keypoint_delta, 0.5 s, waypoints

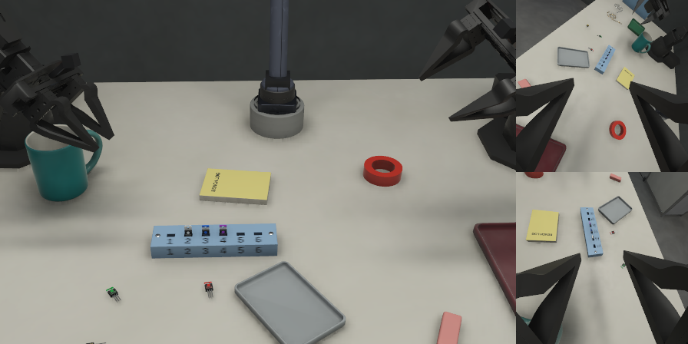R -204 389 632, 67 69 -27, -13 -25 -96, 50. L 221 317 619, -79 61 -10, -37 -34 86, 66. Camera 1333, 0 57 82, 100 0 0

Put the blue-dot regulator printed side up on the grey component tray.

R602526423427523587514532644 L500500500500500500500500500
